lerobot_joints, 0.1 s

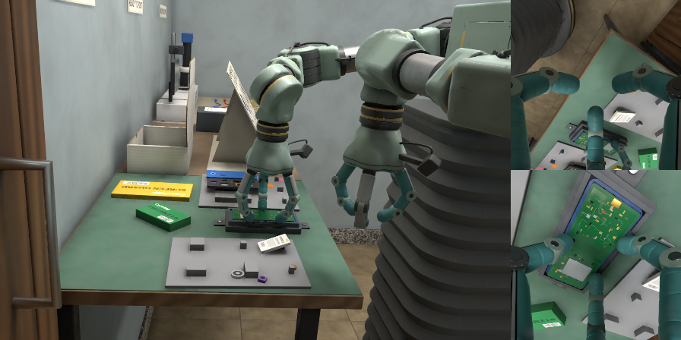R joints 79 7 -92 85 -136 106 134, 492 27 897, 1 -4 -100, -1 100 -4, 50, tips 0 -35 147, 28 17 146, -28 17 146. L joints 80 52 -84 134 -133 113 107, 358 215 965, 0 0 -100, 47 88 0, 36, tips 0 26 133, 22 -13 133, -22 -13 133. Torso joints 409. Base. Camera 599 846 1235, -10 -95 -29, -99 8 7
{"right_j1.pos": 78.5, "right_j2.pos": 6.9, "right_j3.pos": -91.5, "right_j4.pos": 84.6, "right_j5.pos": -136.1, "right_j6.pos": 106.4, "right_j7.pos": 134.2, "right_grip.pos": 35, "right_thumb_x.pos": 0.0, "right_thumb_y.pos": -34.6, "right_thumb_z.pos": 146.6, "right_index_x.pos": 27.6, "right_index_y.pos": 17.1, "right_index_z.pos": 145.7, "right_middle_x.pos": -27.9, "right_middle_y.pos": 16.5, "right_middle_z.pos": 146.2, "left_j1.pos": 80.1, "left_j2.pos": 51.8, "left_j3.pos": -84.4, "left_j4.pos": 134.5, "left_j5.pos": -133.2, "left_j6.pos": 113.1, "left_j7.pos": 107.2, "left_grip.pos": 25, "left_thumb_x.pos": 0.0, "left_thumb_y.pos": 26.1, "left_thumb_z.pos": 132.7, "left_index_x.pos": 22.4, "left_index_y.pos": -13.4, "left_index_z.pos": 132.6, "left_middle_x.pos": -22.3, "left_middle_y.pos": -13.2, "left_middle_z.pos": 132.8, "t1.pos": 409.2, "forward.pos": 0.0, "left.pos": 0.0, "turn_left.pos": 0.0}

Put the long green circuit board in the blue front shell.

{"right_j1.pos": 78.4, "right_j2.pos": 6.9, "right_j3.pos": -91.6, "right_j4.pos": 84.6, "right_j5.pos": -136.2, "right_j6.pos": 106.3, "right_j7.pos": 134.2, "right_grip.pos": 25, "right_thumb_x.pos": 0.0, "right_thumb_y.pos": -31.7, "right_thumb_z.pos": 146.0, "right_index_x.pos": 26.7, "right_index_y.pos": 15.9, "right_index_z.pos": 145.7, "right_middle_x.pos": -26.6, "right_middle_y.pos": 14.7, "right_middle_z.pos": 145.9, "left_j1.pos": 80.1, "left_j2.pos": 51.8, "left_j3.pos": -84.4, "left_j4.pos": 134.5, "left_j5.pos": -133.2, "left_j6.pos": 113.1, "left_j7.pos": 107.2, "left_grip.pos": 25, "left_thumb_x.pos": 0.0, "left_thumb_y.pos": 26.6, "left_thumb_z.pos": 132.3, "left_index_x.pos": 22.4, "left_index_y.pos": -12.7, "left_index_z.pos": 132.7, "left_middle_x.pos": -22.9, "left_middle_y.pos": -13.2, "left_middle_z.pos": 132.8, "t1.pos": 409.2, "forward.pos": 0.0, "left.pos": -0.1, "turn_left.pos": 0.0}
